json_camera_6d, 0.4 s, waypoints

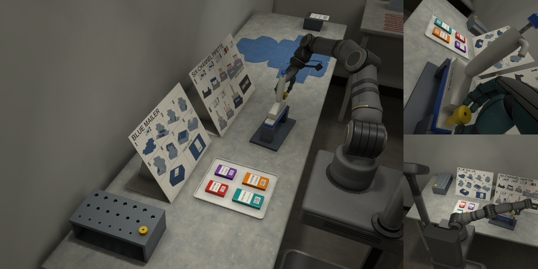R 341 -171 1548, -2 77 64, -85 33 -42, 28, tips 10 18 104, 20 59 105, 4 59 105. Base. Camera 991, 2 -78 -63
{"arm": {"position": [0.341, -0.171, 1.548], "rotation": [0.533, 0.548, -0.645, -0.846, 0.329, -0.419], "gripper": 0.028, "thumb": [0.010, 0.018, 0.104], "index": [0.020, 0.059, 0.105], "middle": [0.004, 0.059, 0.105]}, "base": [0.000, 0.000, 0.000]}

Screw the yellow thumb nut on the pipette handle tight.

{"arm": {"position": [0.342, -0.169, 1.548], "rotation": [0.865, 0.325, -0.382, -0.501, 0.537, -0.678], "gripper": 0.020, "thumb": [0.012, 0.025, 0.105], "index": [0.020, 0.052, 0.106], "middle": [0.005, 0.053, 0.106]}, "base": [0.000, 0.000, 0.000]}
